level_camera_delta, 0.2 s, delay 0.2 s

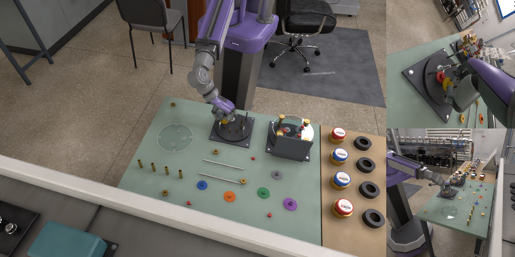R 103 808 696, -3 96 -27, 99 0 -12, 0, tips 18 36 105, 19 58 104, 7 33 77, -8 30 69, -17 31 62. Base. Camera 852, -3 77 63, 100 4 0

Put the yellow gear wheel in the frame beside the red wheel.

R500510500t501502499i500498499m500500500r499500499l501500501
